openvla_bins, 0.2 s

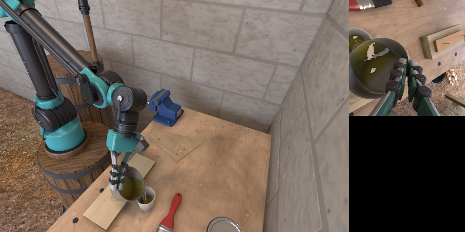R -172 202 546, -19 98 11, -75 -7 -66, 4. Camera 659, 5 -79 -62

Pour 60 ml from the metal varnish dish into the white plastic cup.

130 128 127 129 125 132 1
